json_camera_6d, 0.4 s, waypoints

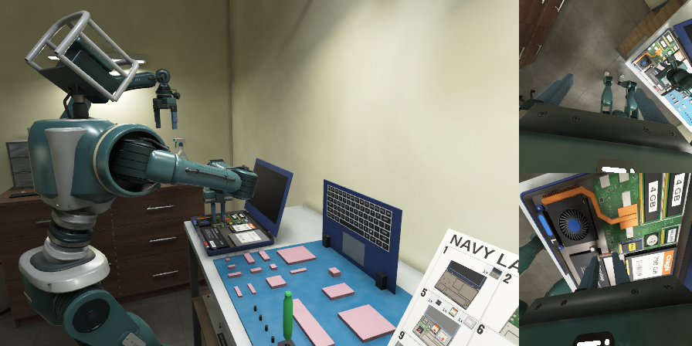R -166 182 1235, 1 98 21, 93 -8 36, 24. L -412 -208 1346, 1 98 21, 78 13 -61, 110. Base. Camera 490, -1 -98 -21
{"right": {"position": [-0.166, 0.182, 1.235], "rotation": [-0.370, -0.194, 0.908, 0.929, -0.083, 0.361], "gripper": 0.024}, "left": {"position": [-0.412, -0.208, 1.346], "rotation": [0.623, -0.171, 0.763, 0.782, 0.129, -0.609], "gripper": 0.110}, "base": [0.000, 0.000, 0.000]}

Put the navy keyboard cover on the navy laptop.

{"right": {"position": [-0.078, 0.127, 1.140], "rotation": [-0.297, -0.326, 0.897, 0.954, -0.072, 0.290], "gripper": 0.030}, "left": {"position": [-0.412, -0.208, 1.345], "rotation": [0.623, -0.171, 0.763, 0.782, 0.129, -0.610], "gripper": 0.110}, "base": [0.000, 0.000, 0.000]}
